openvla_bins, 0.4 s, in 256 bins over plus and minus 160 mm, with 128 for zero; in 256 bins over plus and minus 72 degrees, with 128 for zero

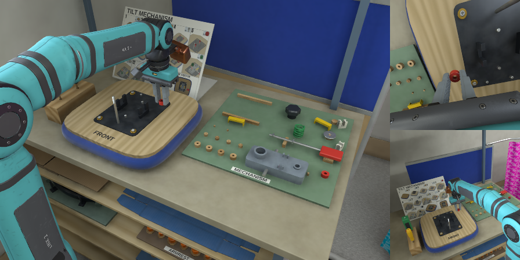R -108 -99 1097, 2 78 63, -86 -30 40, 20. Base. Camera 739, -1 -78 -63

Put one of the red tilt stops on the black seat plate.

63 136 138 128 128 128 41 128 128 128
